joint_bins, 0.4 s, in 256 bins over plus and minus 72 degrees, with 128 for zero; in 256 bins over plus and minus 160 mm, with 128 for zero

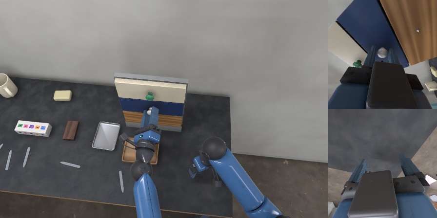R joints -17 7 107 0 -114 17, 450 -101 72, 0 0 -100, 0 -100 0, 94. L joints -12 11 86 70 -20 159, 692 18 211, 87 -50 0, 34 59 -73, 37. Torso joints 671. Camera 257 155 1039, 45 -20 -87, -40 -92 0

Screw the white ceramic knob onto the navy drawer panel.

128 128 128 128 128 128 255 128 128 128 128 128 94 68 128
